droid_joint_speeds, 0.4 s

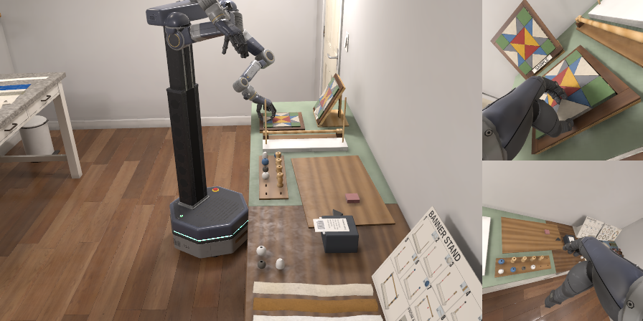R joints -8 107 63 75 -64 -101 -55, 545 -403 537, 3 0 -100, 100 -9 3, 96, tips 15 -12 123, 21 106 124, 4 106 125, -13 107 122, -28 104 102. L joints 33 41 -121 94 -4 -95 119, 391 103 40, 11 7 -99, -85 -52 -13, 39, tips 15 -19 124, 24 -74 125, 6 -72 125, -10 -43 56, -22 -42 51. Torso joints 759. Base. Camera 1622 -1959 1009, -50 73 -46, 83 55 -4

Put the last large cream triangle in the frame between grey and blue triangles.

[0.00, 0.00, 0.00, 0.00, 0.00, 0.00, 0.00, 0.00, 0.000, 0.000, 0.000, 0.000, 0.000, 0.000, 0.000, 0.000, 0.000, 0.000, 0.000, 0.000, 0.000, 0.000, 0.000, 0.00, 0.00, 0.00, 0.00, 0.00, 0.00, 0.00, 0.54, -0.001, 0.014, 0.001, 0.001, -0.012, 0.000, 0.000, -0.012, 0.001, 0.000, 0.000, 0.000, 0.000, 0.000, 0.000, 0.000, 0.000, 0.000, 0.000]
